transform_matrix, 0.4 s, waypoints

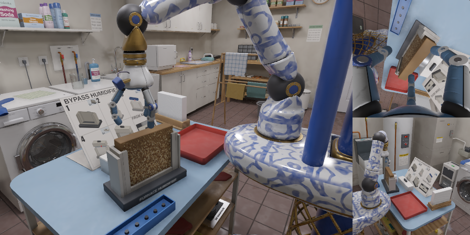R 360 384 1086, 0 1 -100, 98 -18 0, 91, tips 0 -54 147, 46 27 147, -46 27 146. Base. Camera -58 785 1294, 55 -76 -34, -81 -58 -1
matrix: 0.185 0.983 -0.002 0.360 0.983 -0.185 0.008 0.384 0.008 -0.004 -1.000 1.086; gripper: 0.091; thumb: 0.000 -0.054 0.147; index: 0.046 0.027 0.147; middle: -0.046 0.027 0.146
base: 0.000 0.000 0.000

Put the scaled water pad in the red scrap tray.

matrix: 0.203 0.979 0.000 0.392 0.979 -0.203 -0.002 0.335 -0.002 0.001 -1.000 1.091; gripper: 0.092; thumb: 0.000 -0.054 0.146; index: 0.046 0.027 0.146; middle: -0.046 0.027 0.147
